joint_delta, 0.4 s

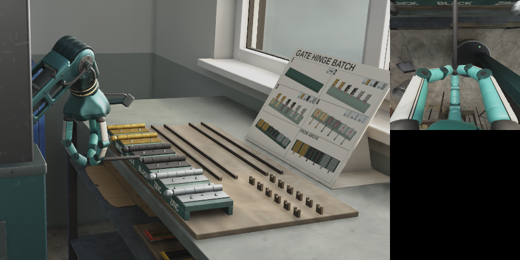R joints 72 -5 134 25 -95 147, 214 -264 68, 0 -4 -100, -87 49 -2, 9, tips 0 -13 151, 11 6 151, -11 6 151. Torso joints 725. Base. Camera -1002 5 476, 89 -37 -26, -38 -93 5

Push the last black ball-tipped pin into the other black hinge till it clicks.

R500487481501529488501t500520488i475484481m524485482 B500500500
